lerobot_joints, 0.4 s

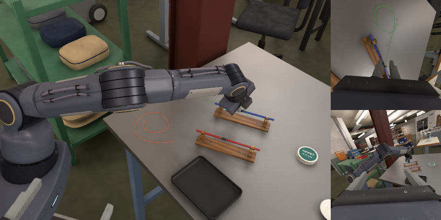R joints -8 10 -16 111 66 86 70, 378 -71 1158, -3 100 -9, 98 1 -20, 110. L joints -12 67 -74 62 30 44 114, 627 508 890, 21 51 -84, 47 70 54, 20. Torso joints 475. Camera 582 -256 1595, -19 68 -71, 96 27 0
{"right_j1.pos": -8.3, "right_j2.pos": 9.8, "right_j3.pos": -16.0, "right_j4.pos": 111.1, "right_j5.pos": 66.2, "right_j6.pos": 86.1, "right_j7.pos": 70.0, "right_grip.pos": 100, "left_j1.pos": -11.6, "left_j2.pos": 67.4, "left_j3.pos": -74.1, "left_j4.pos": 62.3, "left_j5.pos": 30.2, "left_j6.pos": 43.5, "left_j7.pos": 113.6, "left_grip.pos": 18, "t1.pos": 475.3}

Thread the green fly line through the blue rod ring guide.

{"right_j1.pos": -8.3, "right_j2.pos": 9.8, "right_j3.pos": -16.0, "right_j4.pos": 111.1, "right_j5.pos": 66.2, "right_j6.pos": 86.1, "right_j7.pos": 70.0, "right_grip.pos": 100, "left_j1.pos": -11.9, "left_j2.pos": 67.5, "left_j3.pos": -73.8, "left_j4.pos": 62.9, "left_j5.pos": 30.2, "left_j6.pos": 42.2, "left_j7.pos": 112.9, "left_grip.pos": 18, "t1.pos": 475.2}
